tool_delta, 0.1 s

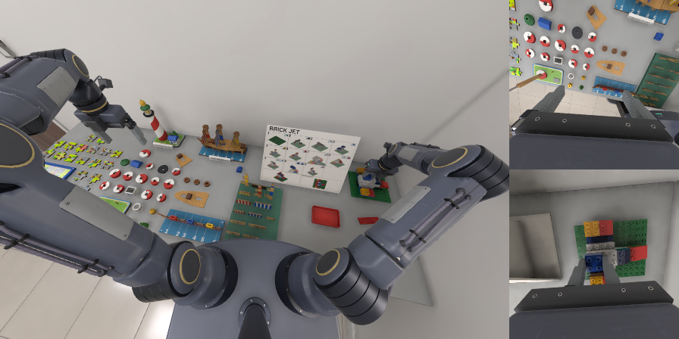R 562 708 448, 4 98 18, 98 0 -19, 31. L -428 408 397, 0 100 0, 100 0 -6, 110. Base. Camera 805, 0 83 56, 100 0 0

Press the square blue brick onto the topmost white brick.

R497499507500500500470 L500500500 B500500500
